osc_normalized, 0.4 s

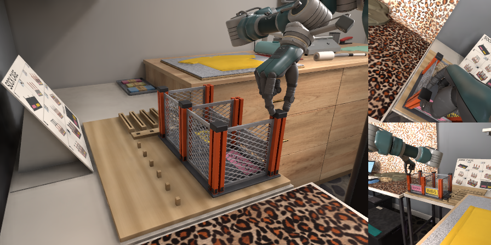R 523 -6 193, 0 14 -99, 100 -9 -1, 15, tips 17 26 124, 17 67 125, 7 45 62, -10 43 56, -22 41 51. Base. Camera 1011 380 401, -48 -79 -39, -85 52 -1

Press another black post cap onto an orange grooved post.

[0.000, -0.383, 0.125, 0.002, 0.000, -0.015, 0.61, -0.006, -0.016, 0.000, -0.012, 0.012, 0.000, 0.000, -0.001, 0.035, 0.003, -0.004, 0.023, -0.005, -0.001, 0.014, 0.000, 0.000, 0.000]
